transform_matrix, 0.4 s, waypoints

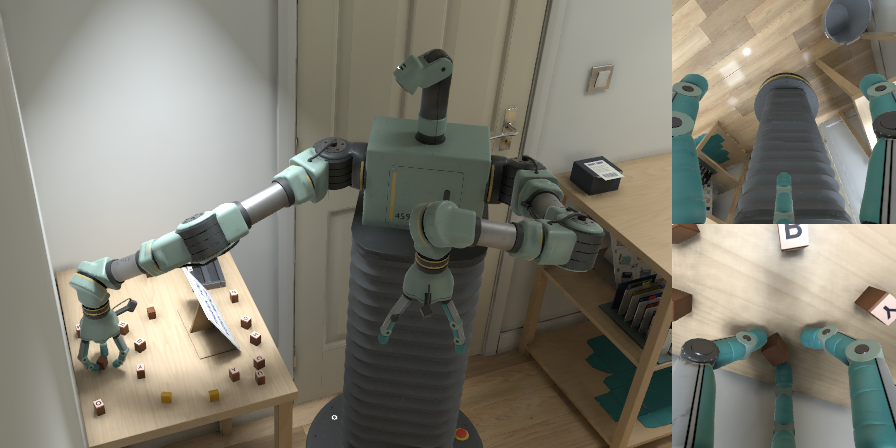R 356 -704 25, 0 0 -100, 91 42 0, 37, tips 0 -27 147, 23 13 146, -23 13 147. L 487 20 358, 0 0 -100, 50 -87 0, 142, tips 0 82 147, 71 -41 147, -71 -41 147. Base. Camera 1648 -18 1361, -82 -10 -56, -14 99 4
right matrix: -0.419 0.908 0.001 0.356 0.908 0.419 -0.002 -0.704 -0.002 0.000 -1.000 0.025; gripper: 0.037; thumb: 0.000 -0.027 0.147; index: 0.023 0.013 0.146; middle: -0.023 0.013 0.147
left matrix: 0.866 0.500 -0.004 0.487 0.500 -0.866 -0.001 0.020 -0.004 -0.002 -1.000 0.358; gripper: 0.142; thumb: 0.000 0.082 0.147; index: 0.071 -0.041 0.147; middle: -0.071 -0.041 0.147
base: 0.000 0.000 0.000

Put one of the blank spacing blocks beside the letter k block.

right matrix: -0.417 0.909 0.000 0.356 0.909 0.417 -0.002 -0.704 -0.002 -0.001 -1.000 0.025; gripper: 0.028; thumb: 0.000 -0.019 0.147; index: 0.024 0.014 0.146; middle: -0.017 0.009 0.147
left matrix: 0.866 0.500 -0.004 0.487 0.500 -0.866 -0.002 0.021 -0.004 0.000 -1.000 0.358
